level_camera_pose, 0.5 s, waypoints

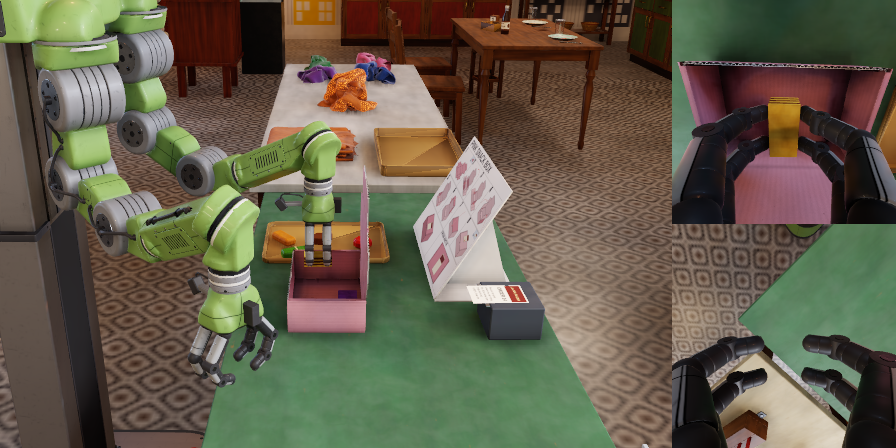R -148 638 934, 0 100 0, 65 0 76, 34, tips 18 -25 131, 18 25 130, -18 25 131, -18 -25 131. L -33 679 1436, 0 100 0, -1 0 100, 26, tips 19 21 146, 18 -21 146, -18 -21 146, -18 21 146. Base. Camera 797, 0 39 92, 100 -1 0
R463659484500600500565500576034t500500500i500500500m500500500r500500500 L492670609500600500499500600026t500500500i500500500m500500500r500500500 B500500500

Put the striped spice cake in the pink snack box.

Rm500499500 L492690609500600500499500600011t500496499i500505499m500504499r500496499
